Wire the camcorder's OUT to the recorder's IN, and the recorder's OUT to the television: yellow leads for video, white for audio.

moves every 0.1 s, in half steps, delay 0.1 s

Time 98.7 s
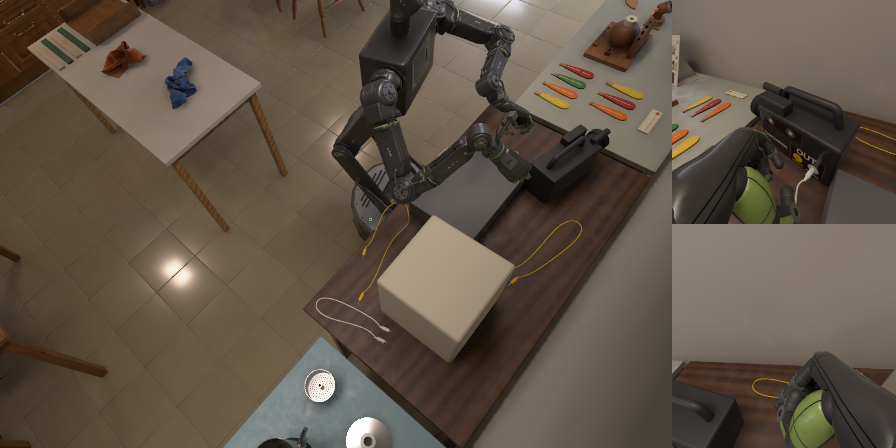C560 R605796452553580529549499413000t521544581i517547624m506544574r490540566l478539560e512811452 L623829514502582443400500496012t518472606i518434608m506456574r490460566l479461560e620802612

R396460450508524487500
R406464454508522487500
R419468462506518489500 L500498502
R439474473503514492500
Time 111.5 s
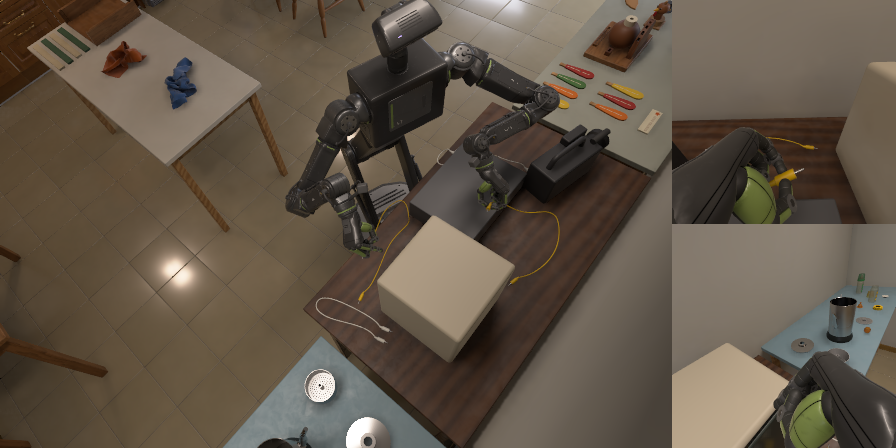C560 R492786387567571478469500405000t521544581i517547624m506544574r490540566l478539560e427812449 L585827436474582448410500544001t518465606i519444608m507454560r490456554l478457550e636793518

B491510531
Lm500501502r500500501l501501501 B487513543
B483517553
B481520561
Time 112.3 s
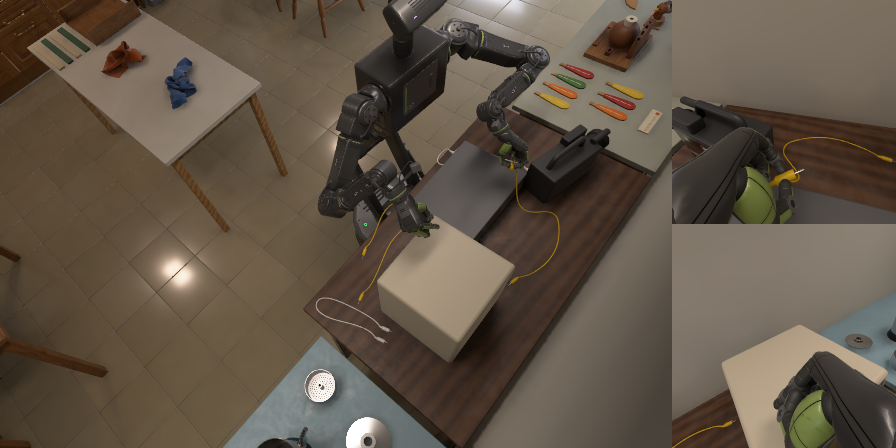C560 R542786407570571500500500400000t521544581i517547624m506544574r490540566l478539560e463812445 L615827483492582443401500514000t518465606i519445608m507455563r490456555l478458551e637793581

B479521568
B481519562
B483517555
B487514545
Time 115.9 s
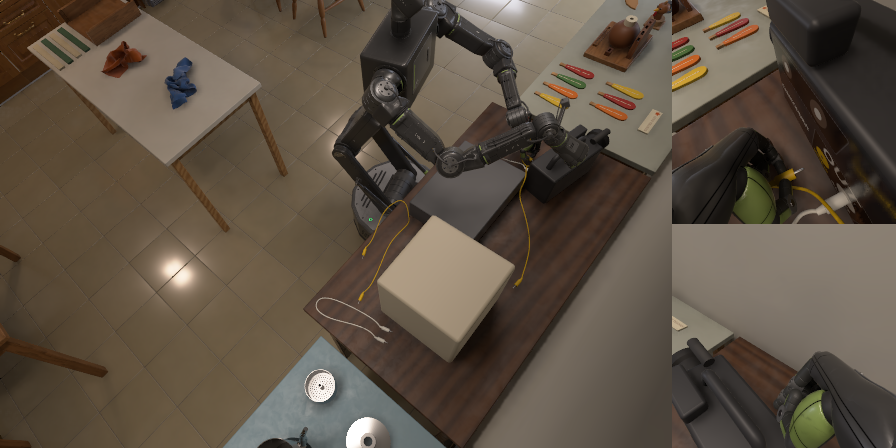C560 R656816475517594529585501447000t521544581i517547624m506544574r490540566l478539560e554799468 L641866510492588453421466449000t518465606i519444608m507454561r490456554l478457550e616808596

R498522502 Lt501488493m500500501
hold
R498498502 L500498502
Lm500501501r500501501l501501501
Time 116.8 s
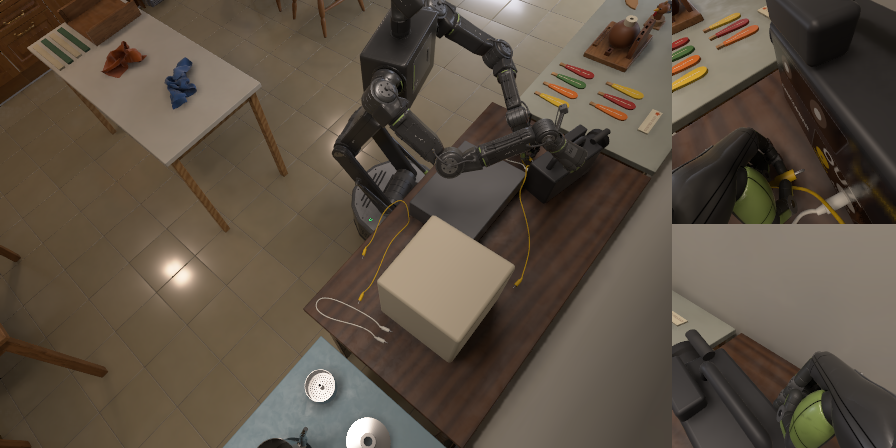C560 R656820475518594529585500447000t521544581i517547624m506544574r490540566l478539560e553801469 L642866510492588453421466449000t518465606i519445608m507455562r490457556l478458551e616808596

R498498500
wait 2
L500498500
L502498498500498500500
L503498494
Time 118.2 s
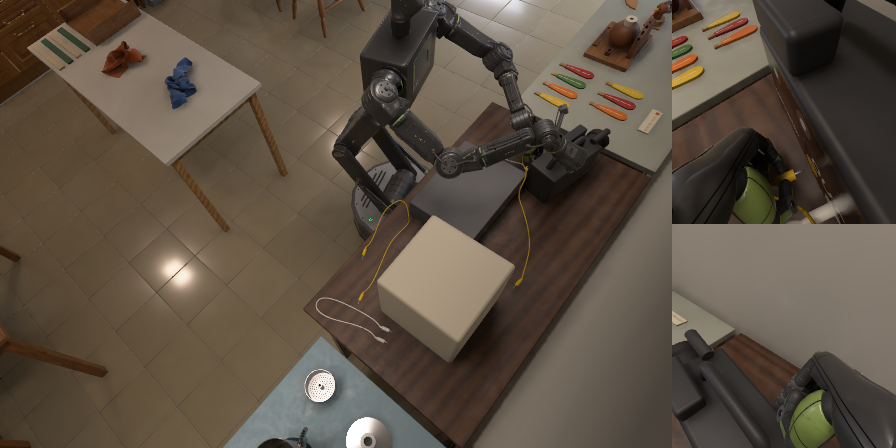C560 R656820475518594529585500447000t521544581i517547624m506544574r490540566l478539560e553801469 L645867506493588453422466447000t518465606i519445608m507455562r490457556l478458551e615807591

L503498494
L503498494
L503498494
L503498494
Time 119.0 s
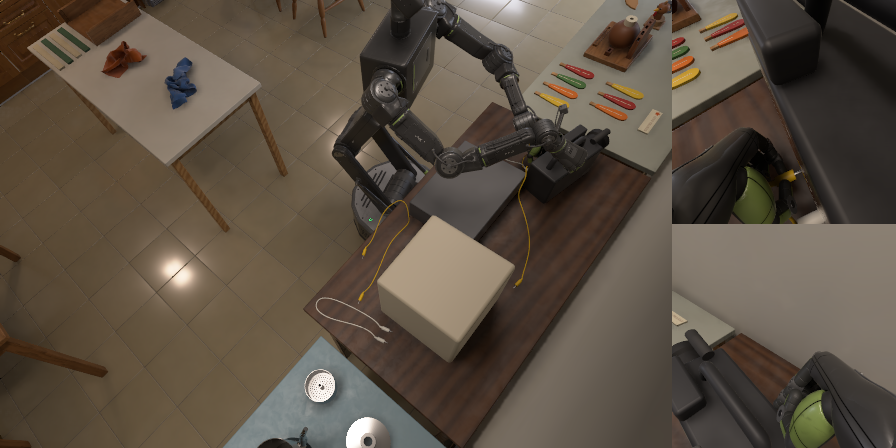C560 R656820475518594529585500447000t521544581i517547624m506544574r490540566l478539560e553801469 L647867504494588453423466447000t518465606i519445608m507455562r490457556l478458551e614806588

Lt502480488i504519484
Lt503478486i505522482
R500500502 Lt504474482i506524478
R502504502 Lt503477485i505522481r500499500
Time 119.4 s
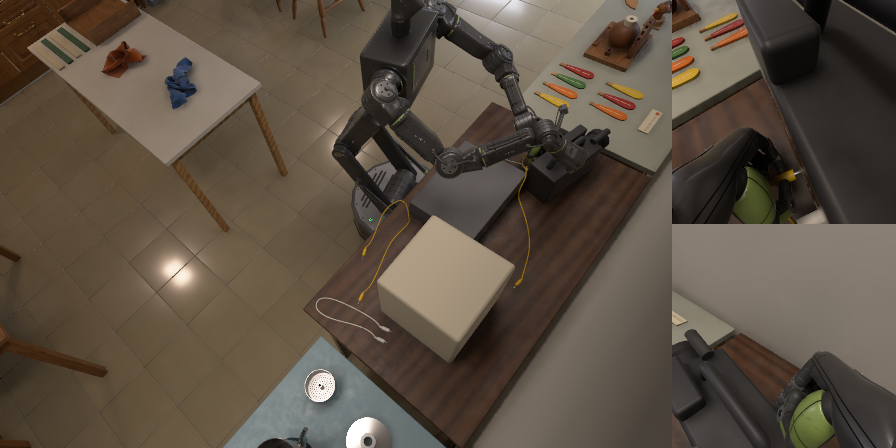C560 R656820475518594529585500447000t521544581i517547624m506544574r490540566l478539560e553801469 L647867504494588453423466447000t517465606i519445608m507455562r490457556l478458551e614806588

R502514502 L500498500t502481489i504519485m500499498r500499499l500499499
R500528502 Lt502486493i504515489r500499498
R498538502 Lm500499499r500500499
R500540500 Lt502483491i504517487m500500501
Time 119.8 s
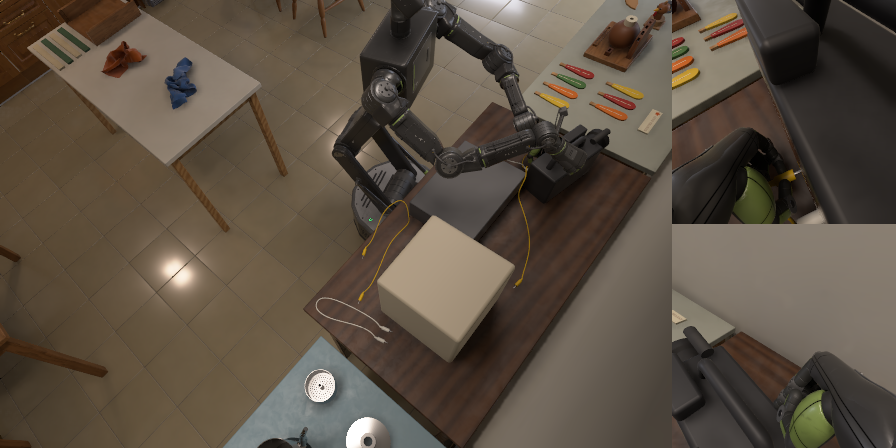C560 R657825475518594529585500447000t521544581i517547624m506544574r490540566l478539560e553803470 L647867504494588453423466447001t517465606i519445608m507454561r490456554l478457550e614806588

R500538500 Lt503480489i505519485r500500501l500501501
R498530502 Lt503478486i505521482
R496524501 Lt504475484i506523480r500500501
R496518501 Lt504473481i506525477l501500500
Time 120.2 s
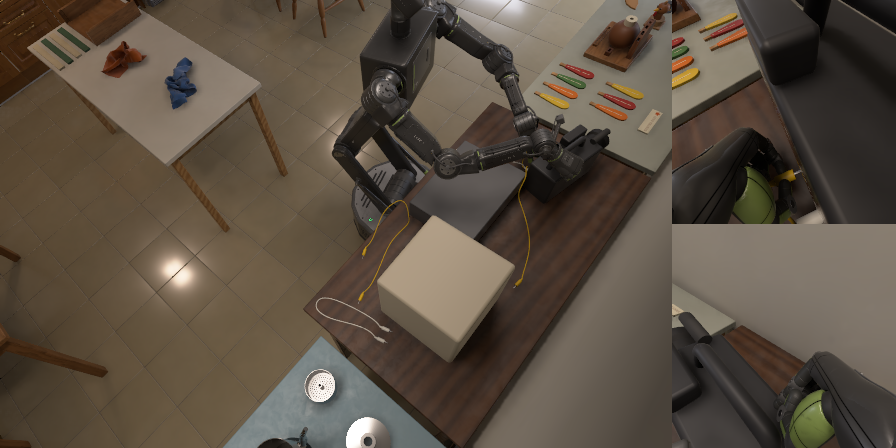C560 R657833475518594529585500447000t521544581i517546624m506544574r490540566l478539560e552805471 L647867504494588453423466447000t517465606i519445608m507454562r490456555l477458551e614806588

R494520501
R494524501500500502500 Lt504476484i506523480
R493526503 Lt503480488i505520484m500500499r500499498l500499499
Lt502485491i504517487m500500498
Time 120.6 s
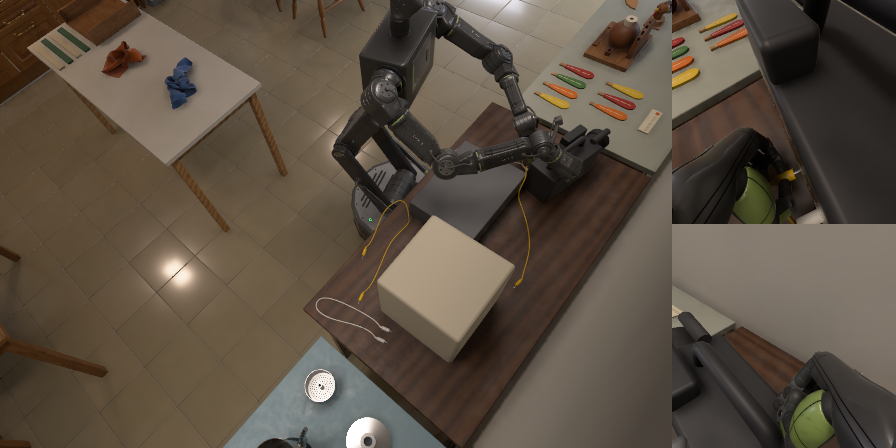C560 R657833474520594529585498447000t521544581i518545624m506544574r490540566l478539560e551806471 L647867504494588453423466447000t518465606i519445608m507454562r490457556l478458550e614806587

Ri499503501 L500498500t501488494i503514490m500500499
Ri499504501 Lm500500501r499500500
hold
R493528503 L500498498t502483491i504517487r500501501l501501501
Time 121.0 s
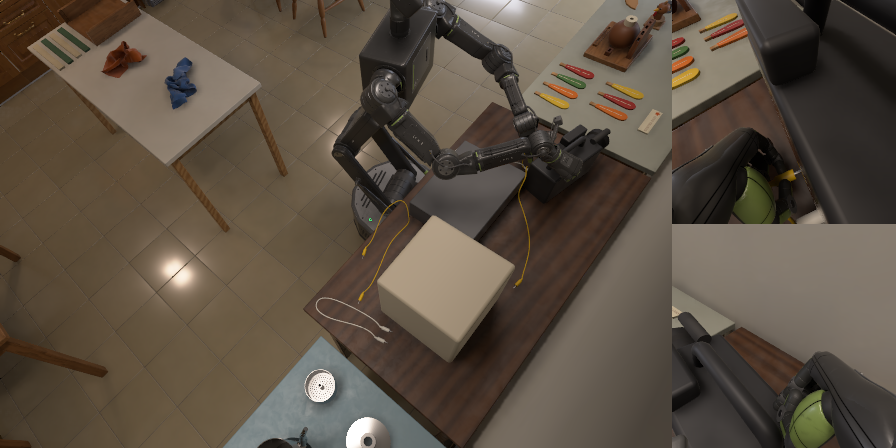C560 R657833474520594529585498447000t521544580i518545623m506544574r490540566l478539560e551806471 L647867504494588453423466446001t517465606i519445608m507454561r490456554l477457550e614806587

R493532503i499505502 L501496492500498500500t502480488i504520484
R491534505i499504501 L504496488500496500500t503478486i505522482m500501501
R491536505i499506502 L506496487500494500500t504476484i506524480
Ri499506502 L506494485t504473481i506525477
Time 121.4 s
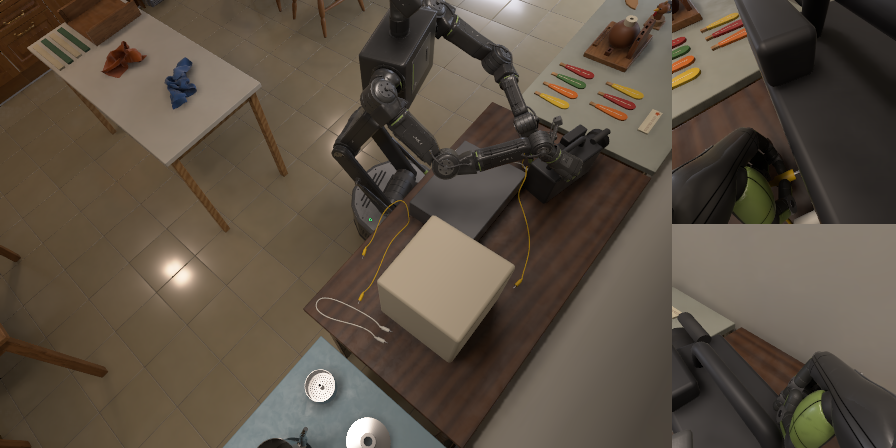C560 R657833474521593529585497447000t521544580i518544623m506544574r490540566l478539560e551806471 L647867503494588453424466445000t517465606i519445608m507455562r490457555l478458550e613806585

Ri499507502 L509492483498496500500i507525477
Ri499507502 L511492481498496498500e499486478
Ri499508502 L509492479500496498500
Ri499507502 L509492481498496500500
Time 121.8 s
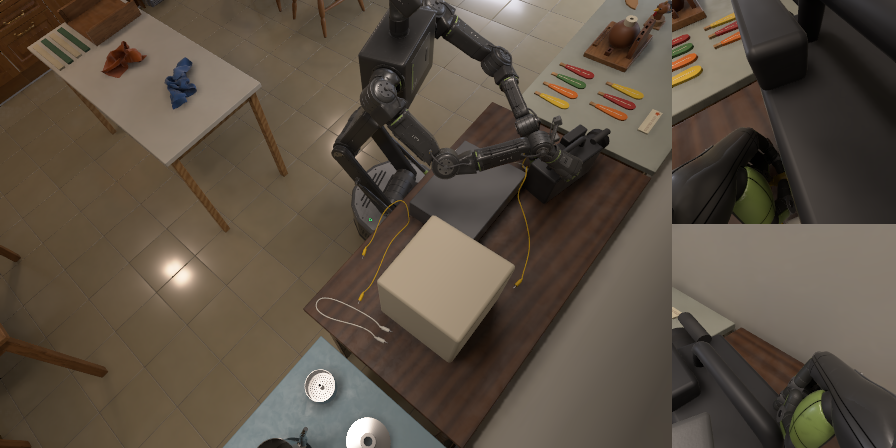C560 R657833474521593529585497447000t521544581i518545624m506544574r490540566l478539560e551806471 L648866501496588453426466442000t516464606i518444608m507455563r490457555l478458550e613804581

hold
Ri499507502
hold
Ri498507502
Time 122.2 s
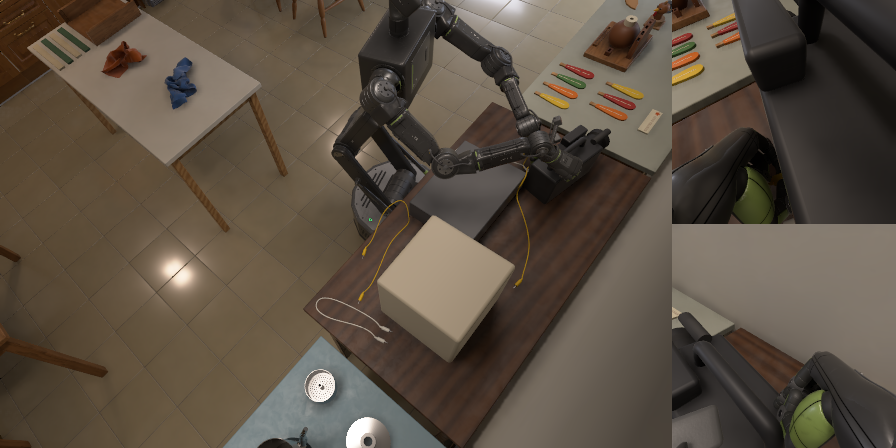C560 R657833474521593528585497447000t521544580i518547624m506544574r490540566l478539560e551806471 L648866500497588453427466441000t515464606i518444608m507455563r490457555l478458550e613804581

R493536505i498507502 L503494490
R493530505i498507502 L501494494
R493522505i498508502 L498494498t507474480i507526478
R493514505i499507501
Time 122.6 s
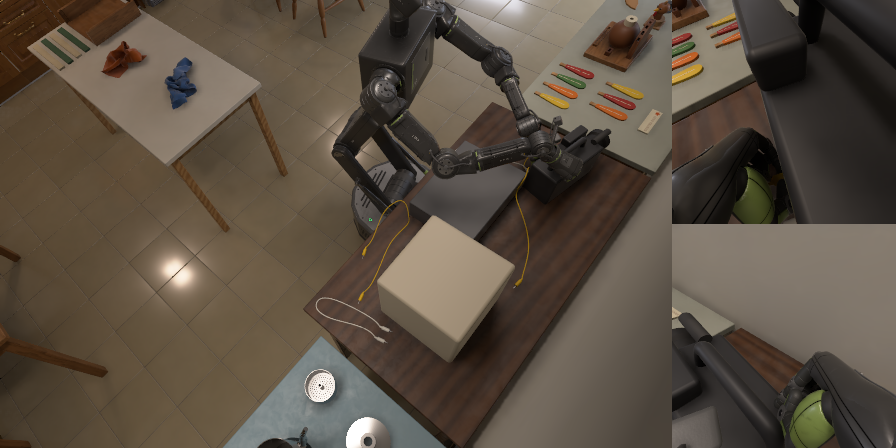C560 R657833474521594529585497447000t521544580i517548625m506544574r490540566l478539560e551806471 L649866500497588452427465441000t515464606i518444608m507455563r490457555l478458550e613804581

R493504503
R495490503t500499500
R495480503i499507501 L498494500
R497472504i499502500
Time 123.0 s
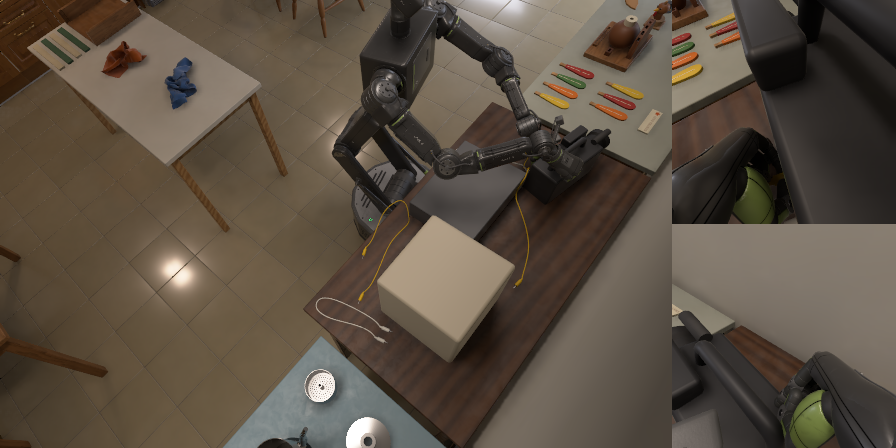C560 R657832474518594529585500447000t521544580i517550625m506544574r490540566l478539560e552805471 L649866500497588452427465441000t516464606i518444608m507455563r490457555l478458550e613804582

R496476501i500498500
Ri500498499
hold
hold
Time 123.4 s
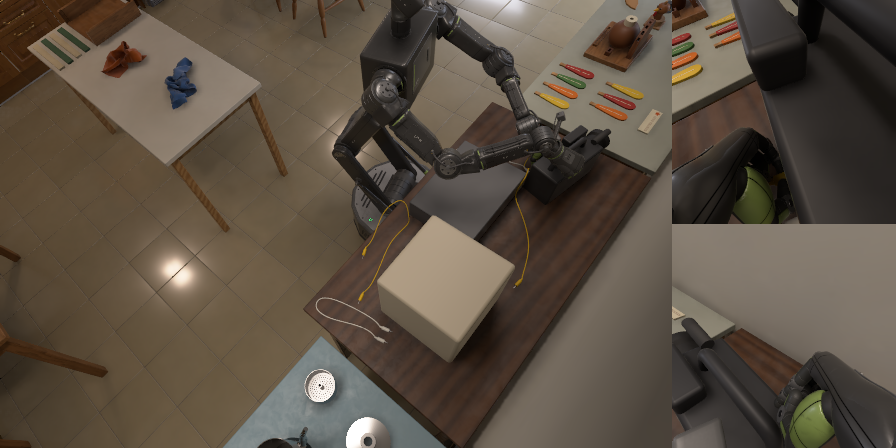C560 R657828474519594529585500447000t521544580i517548624m506544574r490540566l478539560e552804470 L648866500497588452427465441000t516464606i518444608m507455563r490457555l478458550e613804582

hold
L498498502
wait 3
Lt504479485i505521484
L500496502t501492496i502508496
Lt500501500i500499500
Lt500503500i499497500
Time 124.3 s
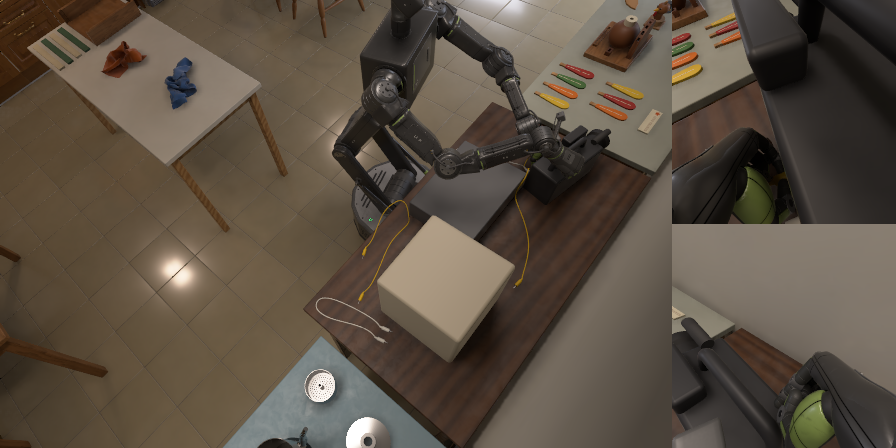C560 R657828474518594529585500447000t521544580i517548624m506544574r490540566l478539560e552804470 L648866500497588452427465441000t516464606i519443609m507455563r490457555l478458550e613804582

Lt500505501i499495500
Lt501508500i499492499m500501505r500502504l500501503
Lt501505500m500502507r500501504
Li500497499m500502507r500502507l501502506
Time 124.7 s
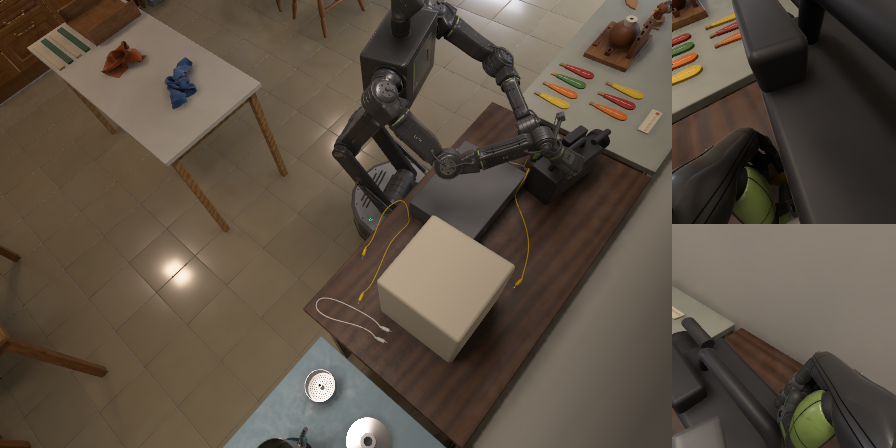C560 R657828474518594529585500447000t521544580i517548624m506544574r490540566l478539560e552804470 L649866500497588452427465441010t517471607i518436608m507456565r490458557l478459552e613804582

Lt500499500m500500506r500501504l501501503
Lt500499500m500499504r500500502l501502503
Lm499499503r500500502l501501503
Lr500501503
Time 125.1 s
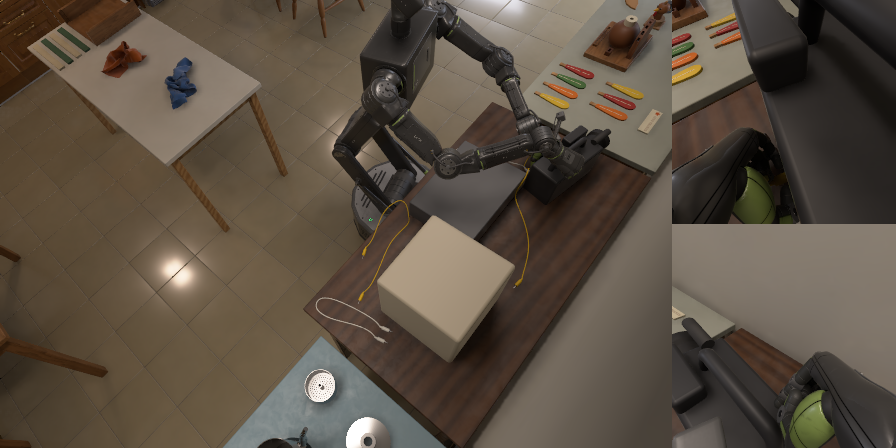C560 R657828475518594529585500447000t521544580i517548624m506544574r490540566l478539560e552804470 L648866500497588452427465441011t517471607i518435608m507457573r490459562l479461557e613804582

R498492502 L499496504m500500501
R500472502 L500478514r500500502
R496448499501500496500 L496458526502502498500l500499501
R473432492503506494500 L483440534501510492500
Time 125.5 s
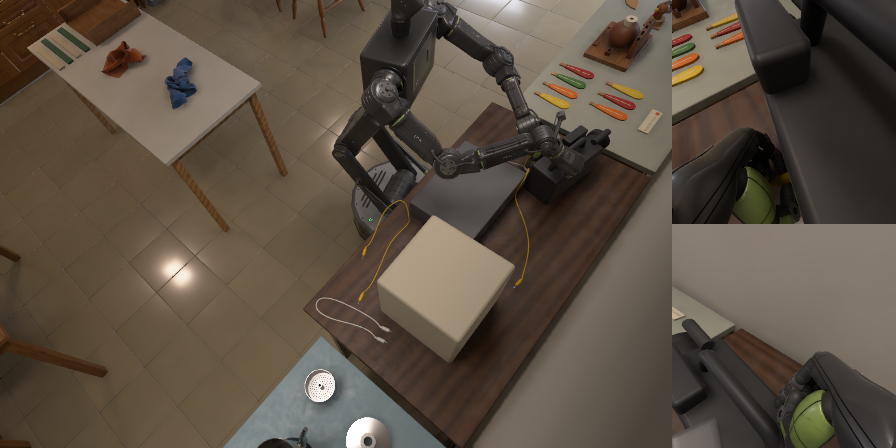C560 R657825474519594529585500447000t521544580i517548624m506544574r490540566l478539560e553802469 L649863502497588452427466441010t517471607i518435608m506457574r490460565l479461559e615804585

R443428477505514493500 L468428538500520486500t500501500
R415438463509522491500 L454418540499530478500e530478567
R398452454514526490500 L442414540496540471500e530472571
R392458452514526490500 L438414539494544471500
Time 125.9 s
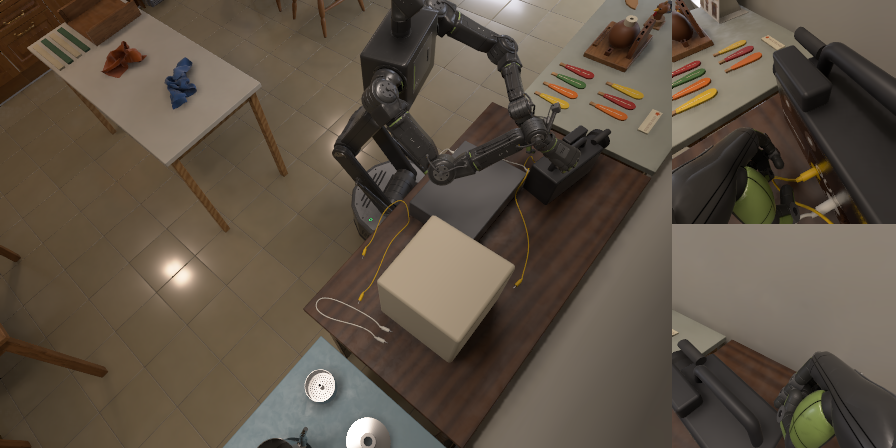C560 R643811468529591531577497436000t521544580i517548624m506544574r490540566l478539560e540806461 L641847510501588452413477456011t517472607i518435608m506457574r490460566l479461560e621799600

R390458451514526490500 L440416540492544473500
R392460452512528490500 L448426535489540476500
R392460454512528490500 L457438530489534480500i499499500e510474556
R392460454512528490500 L466452523492526485500
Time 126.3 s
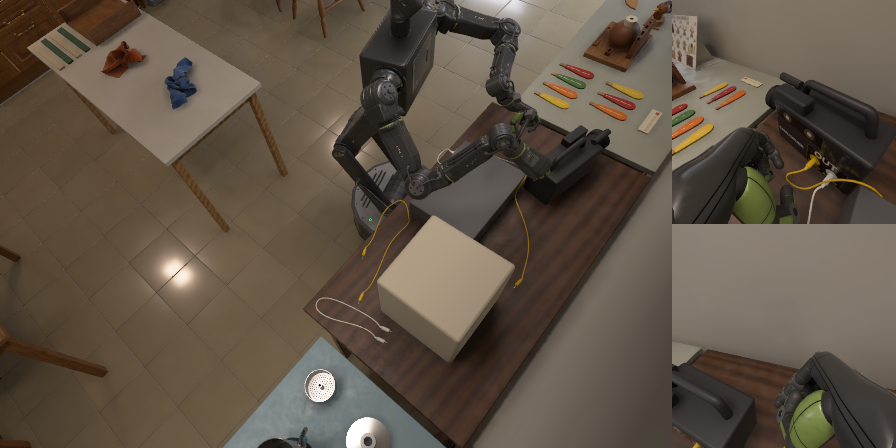C560 R620802457543584532562498421000t521544580i517548624m506544574r490540566l478539560e521811454 L629830518503584446401494486011t517472607i518435608m506457574r490460566l479461560e624794615

R392460452510526487500 L475466517493518491500
R392460452510526487500 L487482508497510495500
R394460452508526487500
R405462458506524487500 L500498500
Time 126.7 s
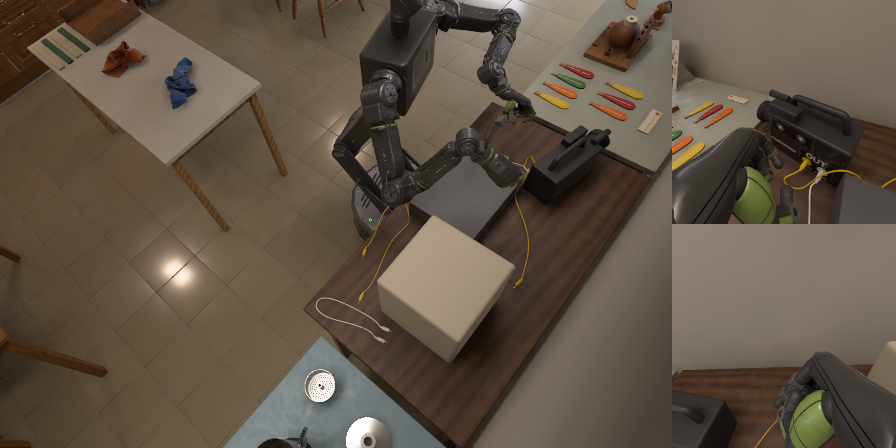C560 R597793446558577527544499410000t521544580i517548624m506544574r490540566l478539560e502811450 L625824520502582443400501497012t517472607i517434608m506457574r490460566l479461560e625792619

R420468466506522489500
R441476475505516493500
R458482482503510496500
R477490493500506498500
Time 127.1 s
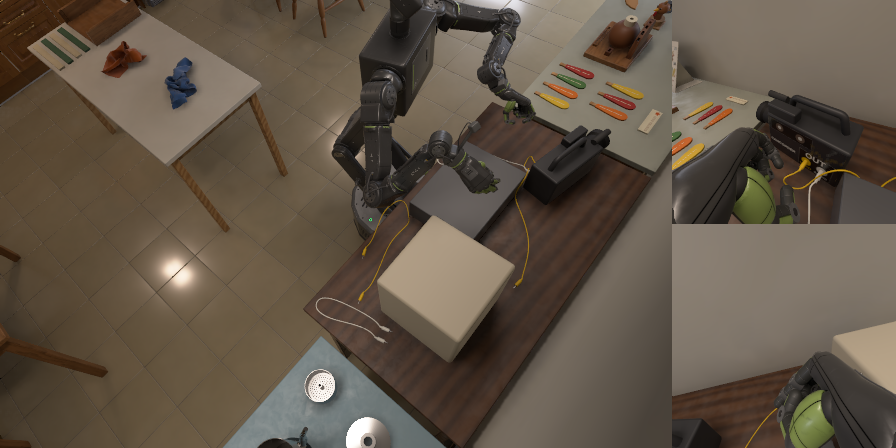C560 R582787439567571521531500405000t521544580i517548624m506544574r490540566l478539560e492812451 L625824520502582443400500497012t517472607i517434608m506457574r490460566l479461560e625792619

hold
hold
hold
hold
hold
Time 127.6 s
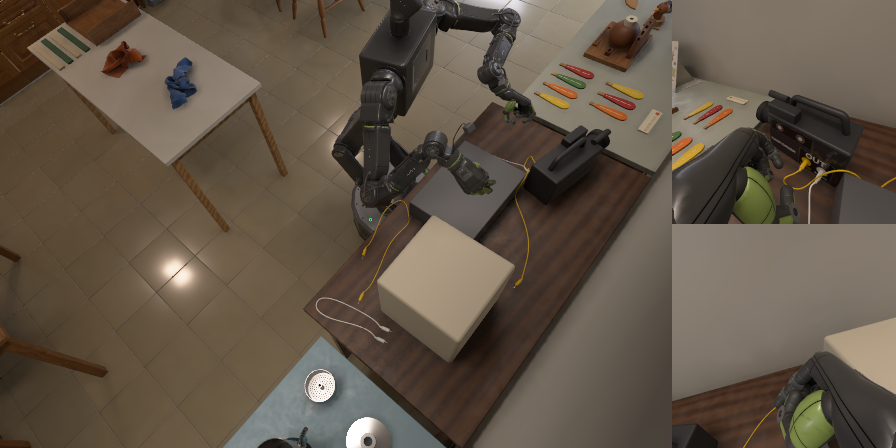C560 R580787438567571520529500404000t521544580i517548624m506544574r490540566l478539560e491812451 L625824520502582443400500497012t517472607i517434608m506457574r490460566l479461560e625792619

R499498504
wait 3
B501499497
B505495488
R500498502 B511490475
B516485462
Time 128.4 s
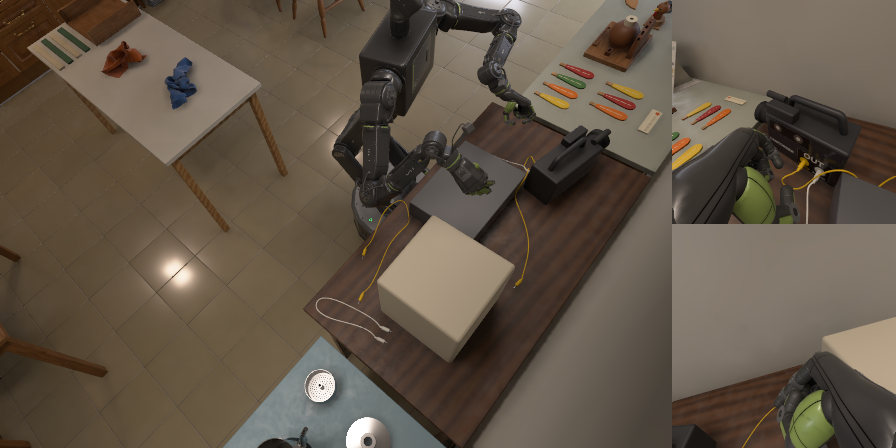C560 R577786435568571518527499404000t521544580i517548624m506544574r490540566l478539560e488812449 L624824516500582442400500500012t517472607i517434608m506457574r490460566l479461560e628792612

B520480450
B523476441
B526473434
B528471430
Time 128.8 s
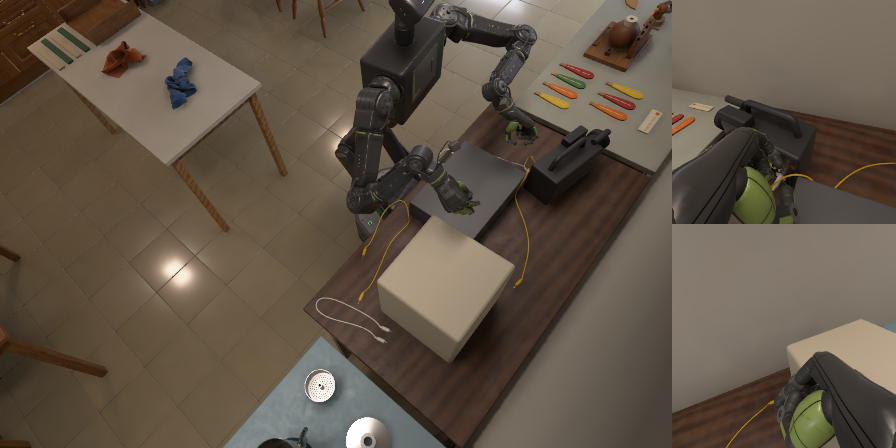C560 R559786414570571507511500401000t521544580i517548624m506544574r490540566l478539560e471812442 L618824486491582443401500516012t517472607i517434608m506457574r490460566l479461560e637792578

B529470427
B528470427
B527471430
B526473434
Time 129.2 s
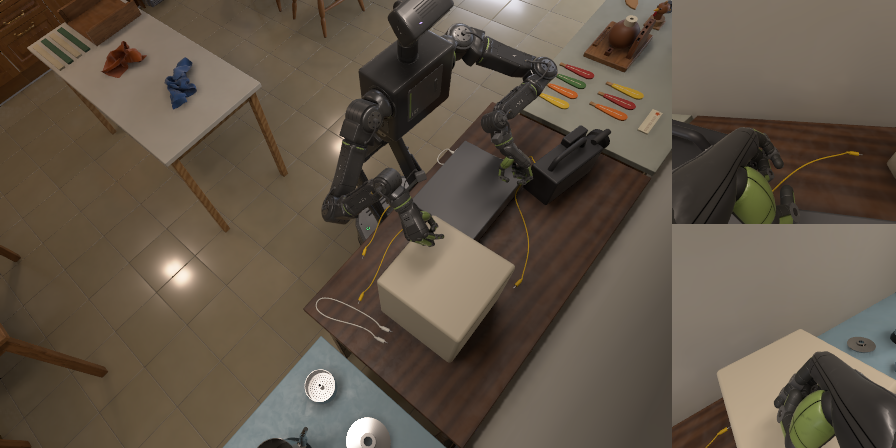C560 R528787390570571492488500401000t521544580i517548624m506544574r490540566l478539560e449812438 L602824448479582447407500537012t517472607i517434608m506457574r490460566l479461560e641792533

B523476441
B519480451
B515485463
B510490475
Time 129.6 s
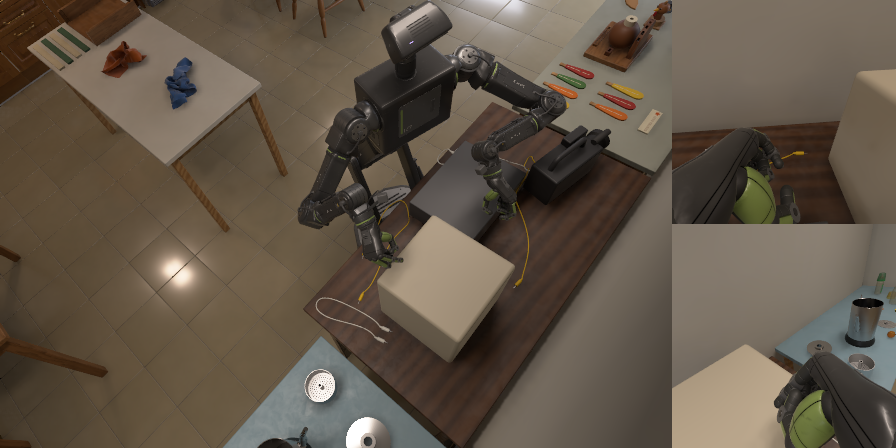C560 R501787377568571480472500404000t521544580i517548624m506544574r490540566l478539560e433812438 L583824421470582451415500553012t517472607i517434608m506457574r490460566l479461560e637792502

R503494507500500500500 B505495488
hold
hold
hold
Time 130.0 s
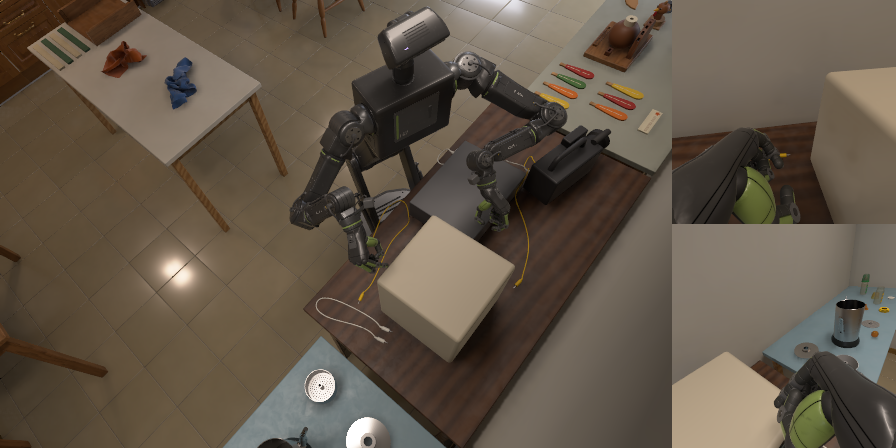C560 R495786376567571478469500405000t521544580i517548624m506544574r490540566l478539560e431812437 L580824417469582452417500555012t517472607i517434608m506457574r490460566l479461560e636792498

hold
hold
R500500500
hold
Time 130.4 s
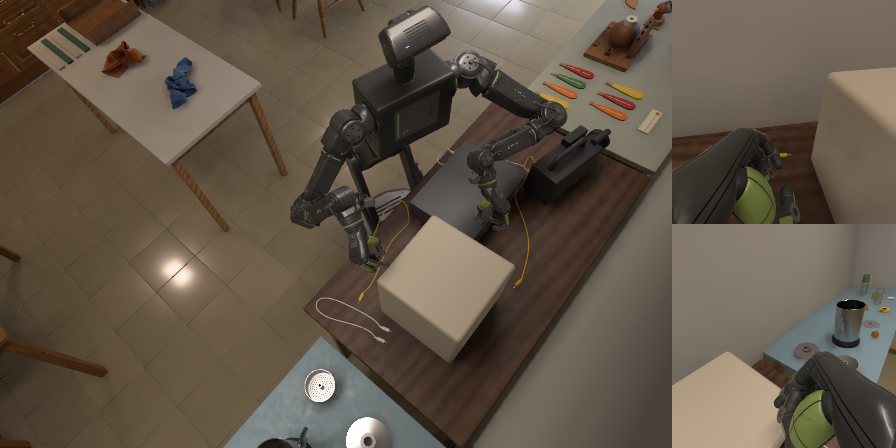C560 R495786375567571478469500405000t521544580i517548624m506544574r490540566l478539560e431812438 L579824417469582452417500555012t517472607i517434608m506457574r490460566l479461560e636792498

hold
L515512492502504498500
L530528478502506498500
L541542466505510497500
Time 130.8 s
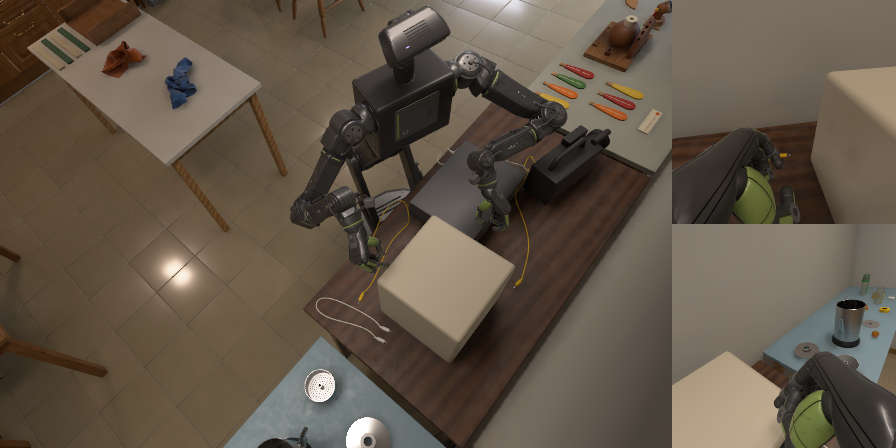C560 R495786376567571478469500405000t521544580i517548624m506544574r490540566l478539560e431812438 L582826415468583454418500557012t517472607i517434608m506457574r490460566l479461560e637792499

L551552459507512497500
L560562452507514495500e505496507
L565568447505516495500e501494496
L567568443505516495500
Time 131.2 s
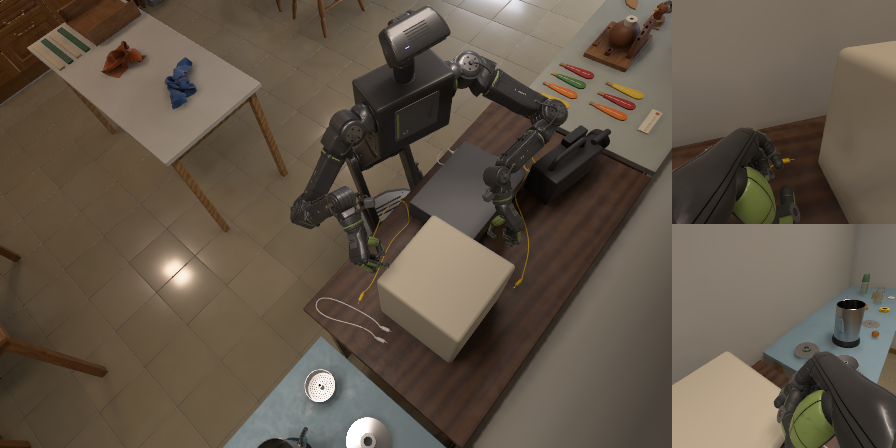C560 R496786375567571478469500405000t521544580i517548624m506544574r490540566l478539560e431812438 L593839405467586461424500565012t517472607i517434608m506457574r490460566l479461560e638792500

L565568443507516493500
L565566445507516493500
L560566448505514493500
L544566462503510494500
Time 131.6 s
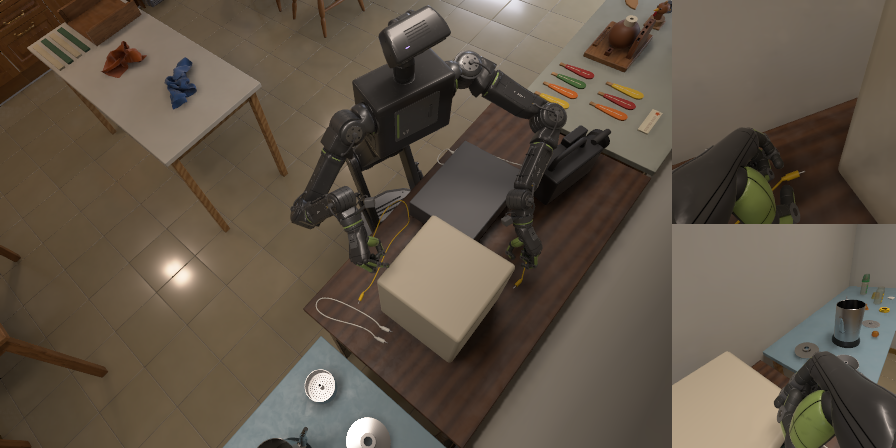C560 R496787375567571478469500405000t521544580i517548624m506544574r490540566l478539560e431812438 L608854393467589470432499573012t517472607i517434608m506457574r490460566l479461560e634793494

L525566480501506496500e472520474
L511554494e476520482
L504540501
L499520504
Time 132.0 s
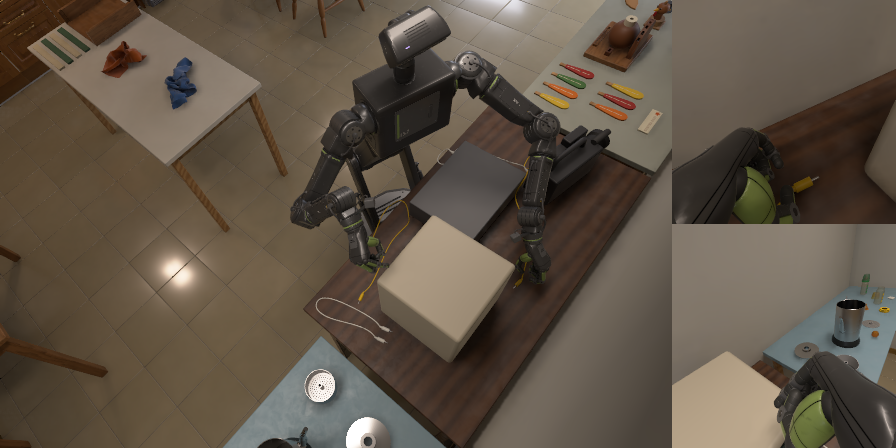C560 R496787375567571478469500405000t521544580i517548624m506544574r490540566l478539560e431812438 L613868388467590472435500576012t517472607i517434608m506457574r490460566l479461560e629797490

hold
L498498502500500500500
hold
L500498502
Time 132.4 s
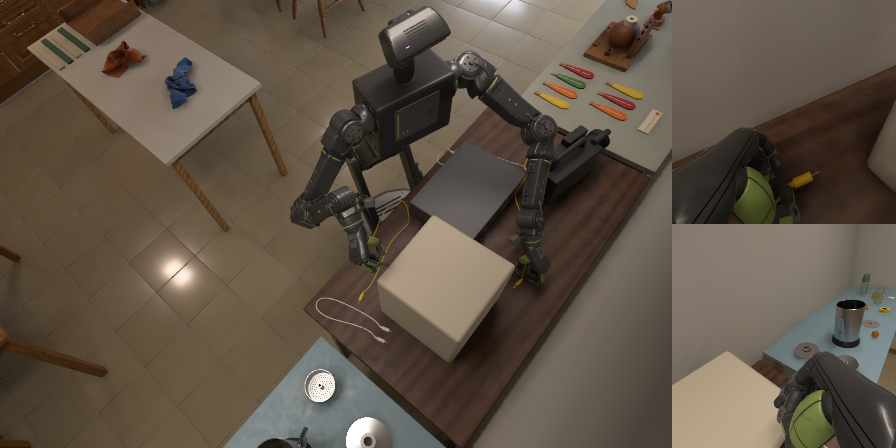C560 R496787375567571478469500405000t521544580i517548624m506544574r490540566l478539560e431812438 L612870388468590472435500576012t517472607i517434608m506457574r490460566l479461560e628798490

hold
L496498499
L492500497500498500500
L490502497
L492502497500498500500
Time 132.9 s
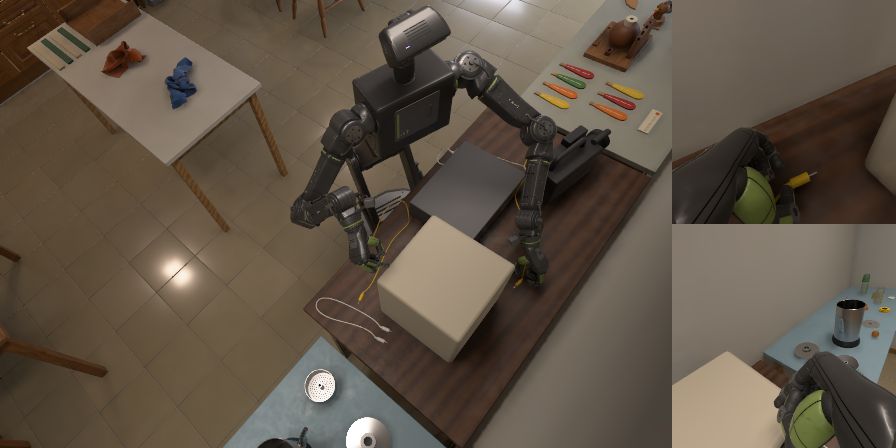C560 R496787375567571478469500405000t521544580i517548624m506544574r490540566l478539560e431812438 L611870388468590472435500576012t517472607i517434608m506457574r490460566l479461560e627799489

L492502497500498500500
L492502499500498500500
L492504499500498500500
L492504497
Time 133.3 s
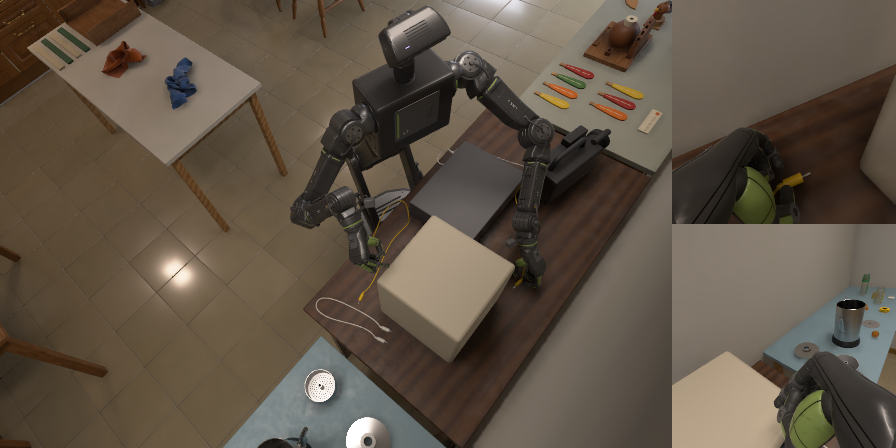C560 R496787375567571478469500405000t521544580i517548624m506544574r490540566l478539560e431812438 L609871386468591472433500575012t517472607i517434608m506457574r490460566l479461560e625800488

L492504497500498500500
L496504499
L498506502
L500506502
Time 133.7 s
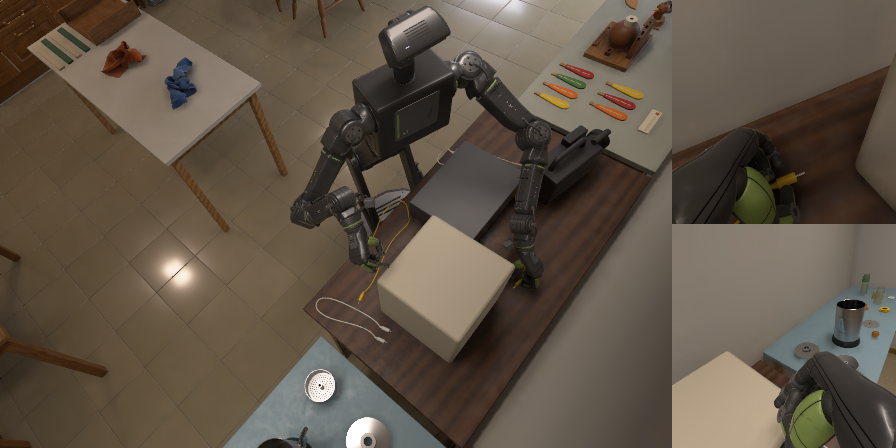C560 R496787375567571478469500405000t521544580i517548624m506544574r490540566l478539560e431812438 L608873386469591472433500574012t517472607i517434608m506457574r490460566l479461560e624801487

L502506502
L502504502
L501504504
L499504504
